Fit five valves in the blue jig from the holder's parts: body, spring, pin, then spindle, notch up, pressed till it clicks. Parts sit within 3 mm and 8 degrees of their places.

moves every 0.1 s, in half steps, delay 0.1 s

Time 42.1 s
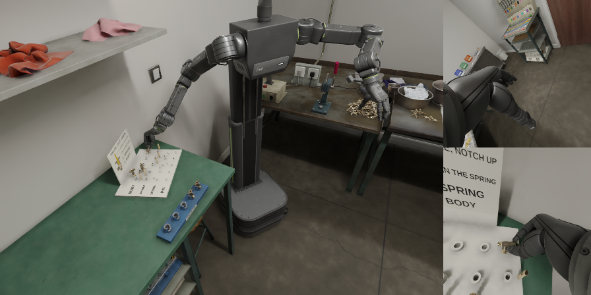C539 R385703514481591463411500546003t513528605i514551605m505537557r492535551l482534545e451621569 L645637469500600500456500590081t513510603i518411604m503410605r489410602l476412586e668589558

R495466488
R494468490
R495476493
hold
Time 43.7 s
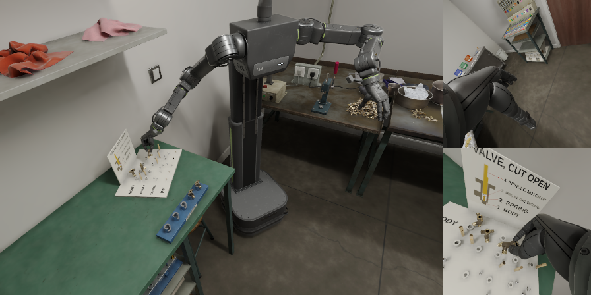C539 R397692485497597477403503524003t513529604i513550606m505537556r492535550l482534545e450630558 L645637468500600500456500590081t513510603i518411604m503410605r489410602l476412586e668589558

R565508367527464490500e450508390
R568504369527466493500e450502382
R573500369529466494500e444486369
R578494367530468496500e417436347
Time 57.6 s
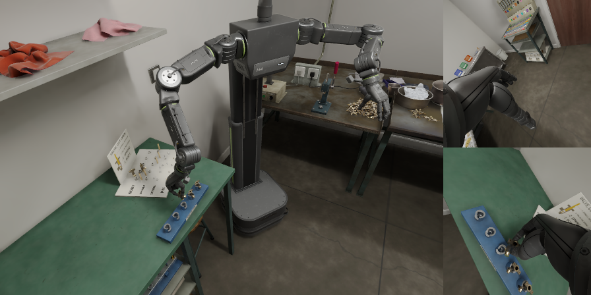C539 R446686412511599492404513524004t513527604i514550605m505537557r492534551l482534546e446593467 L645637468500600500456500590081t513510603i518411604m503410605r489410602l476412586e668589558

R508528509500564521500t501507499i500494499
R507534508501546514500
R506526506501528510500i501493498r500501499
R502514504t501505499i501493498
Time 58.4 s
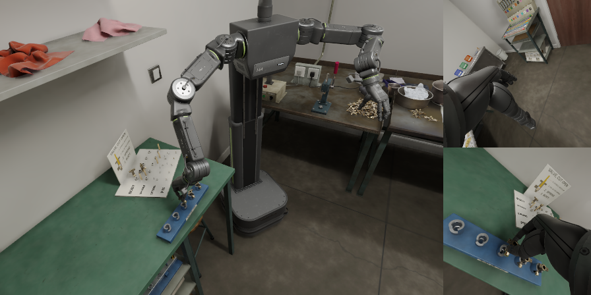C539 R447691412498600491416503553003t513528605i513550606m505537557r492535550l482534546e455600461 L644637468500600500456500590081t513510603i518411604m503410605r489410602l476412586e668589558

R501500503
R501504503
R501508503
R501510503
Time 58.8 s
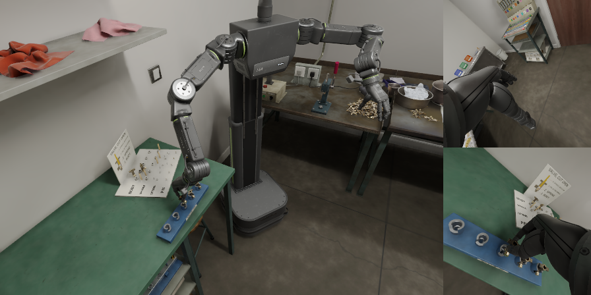C539 R447692412498600491415503553003t513528605i513550606m505537557r492535551l482534546e456601461 L645637468500600500456500590081t513510603i518411604m503410605r489410602l476412586e668589558

R499512502
R498514503
R500514504
R501514503
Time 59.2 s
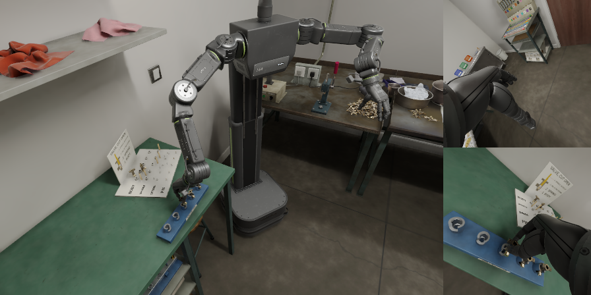C539 R447694412498600491415503553003t513528605i513550606m505537557r492535551l482534546e457602461 L645637468500600500456500590081t513510603i518411604m503410605r489410602l476412586e668589558

R501512503t500506498m500500501
R501514503
R501512503e513508494
R501514503e516508493
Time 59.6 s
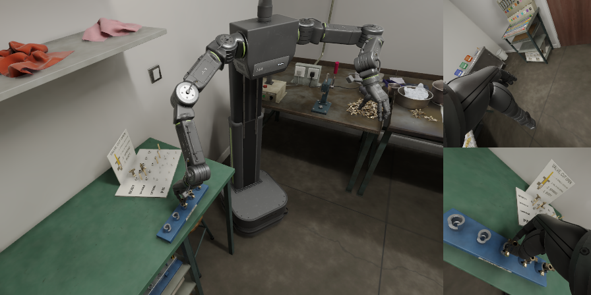C539 R447697412498600491415503553003t513528605i513550606m505537557r492535551l482534546e458604460 L645637468500600500456500590081t513510603i518411604m503410605r489410602l476412586e668589558

R501512503
R501514503t500504499i501496499
R499510502t500501500i500499500
Rt500499500i500501500
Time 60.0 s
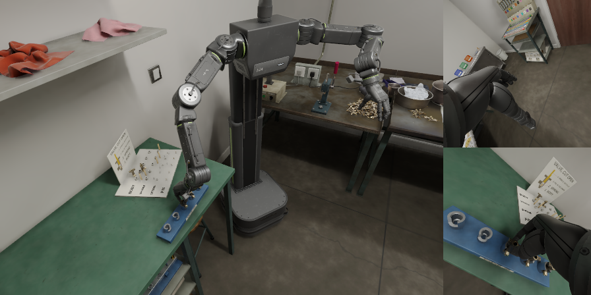C539 R447699412498600491415503553004t513527605i513551606m505537557r492535551l482534546e460605460 L645637468500600500456500590081t513510603i518411604m503410605r489410602l476412586e668589558

R499502502t500499500
Rt500498500i500502500
Rt500498500i499503500
Rt500495500i499506500m500500501r500500501l500500501
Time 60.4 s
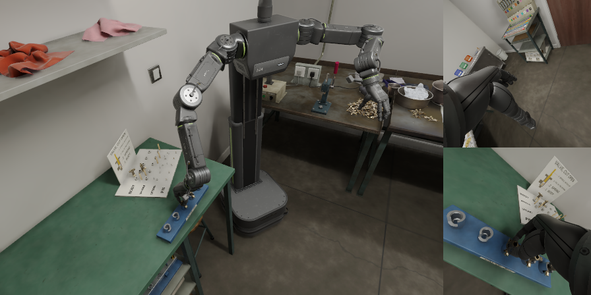C539 R447700412498600491415503553007t513525605i513553606m505537558r492535551l482534546e461606460 L645637468500600500456500590081t513510603i518411604m503410605r489410602l476412586e668589558

Rt500496500m500500502r500499502l500499502
Rm500499503r500499503l500499503
Ri500501500m500499503l500499503
R501494503m500500502
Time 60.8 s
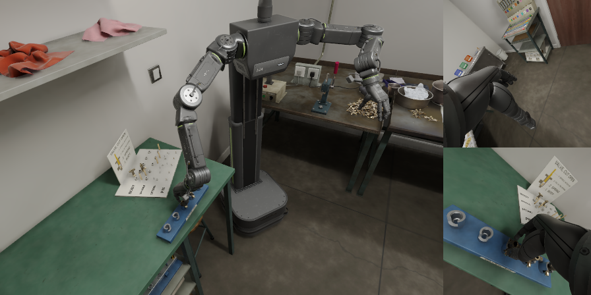C539 R447700412498600491415503553013t513521605i512558606m506536561r492534554l482533549e461606460 L645637468500600500456500590081t513510603i518411604m503410605r489410602l476412586e668589558

R500476504496500507500m500500502r500500502
R494456510491500516500
R473444526484498523500
R450444543483496525500l500500501
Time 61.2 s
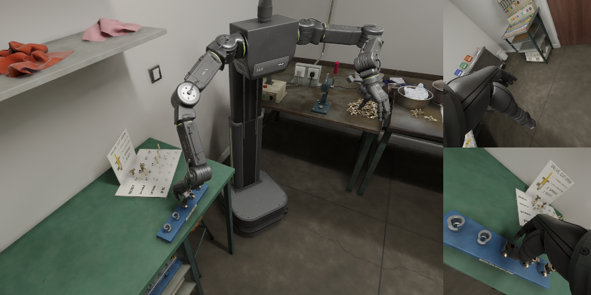C539 R446695413492599487415500553013t513521605i513558606m506536562r492534555l482533549e457602461 L645637468500600500456500590081t513510603i518411604m503410605r489410602l476412586e668589558

R436458555483496522500
R431476560485496519500e427490559
R429486556487496515500e430512570
R427490550490494513500e435520573
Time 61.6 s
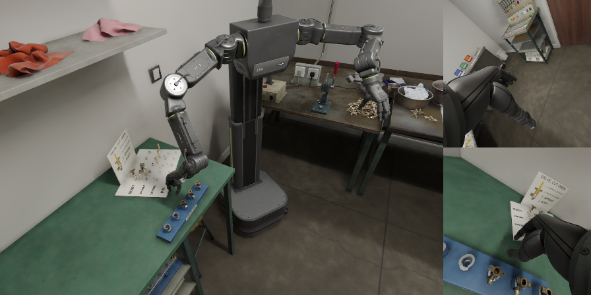C539 R435690422481596479414495551013t513521605i513558606m506536562r492534555l482532550e445598469 L645637468500600500456500590081t513510603i518411604m503410605r489410602l476412586e668589558

R427490546489496512500e443516571
R430494545490496510500e450516571
R435494546490496510500e456514569
R437496549491496508500e458516573
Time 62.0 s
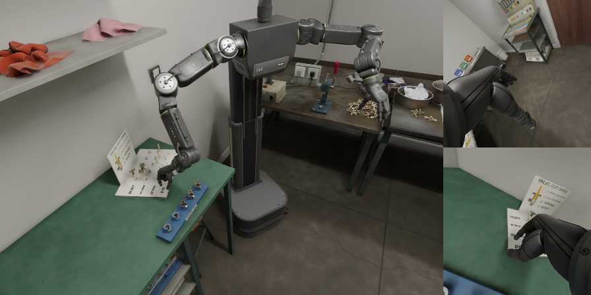C539 R424690428477594474413492549013t513521605i513558606m506536562r492534555l482532550e436601481 L645637468500600500456500590081t513510603i518411604m503410605r489410602l476412586e668589558

R435496553489498507500e460512574
R434498554490498506500e464506571
R425498563490498506500e463500576
R412500576489498503500e461494588
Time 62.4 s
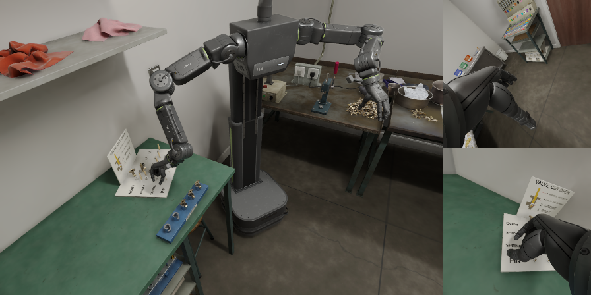C539 R413690438475591468413492548013t513521605i513558606m506536562r492534555l482532550e431602492 L645637468500600500456500590081t513510603i518411604m503410605r489410602l476412586e668589558

R401498588490498501500e461498609
R393494598490498497500e464506639
R387488604491500495500e476520654
R387486608491500492500e490530662
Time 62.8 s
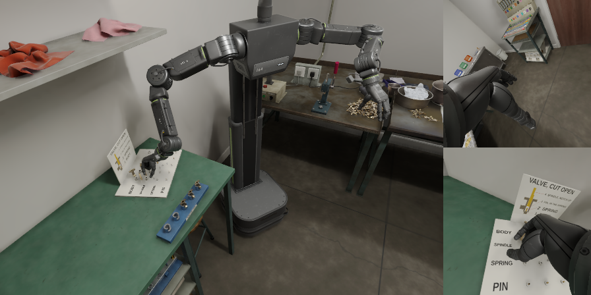C539 R400690450477591464412497547013t513521605i513558606m506536562r492534555l482532550e425603511 L644637468500600500456500590081t513510603i518411604m503410605r489410602l476412586e668589558

R392492608489500496500e509542657
R399504608487500502500e527558645
R418518594487500506500e540568615
R444534569489500507500e545572579
